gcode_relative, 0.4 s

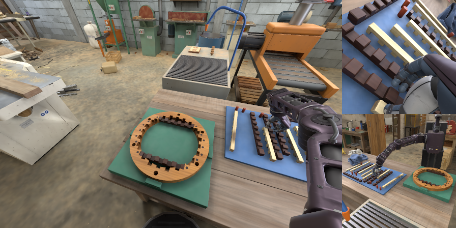R 537 -517 44, 4 13 -99, -32 -94 -14, 26, tips 13 20 104, 20 59 105, 5 58 105, -8 34 55, -18 33 50. Base. Camera 134 -2 536, 71 1 -70, 2 -100 0

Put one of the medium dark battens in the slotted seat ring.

G91 G1 X-27.2 Y-35.2 Z3.3 A-7.0 B2.2 C0.0 S25.7
M100 (thumb) -0.2 1.3 0.0
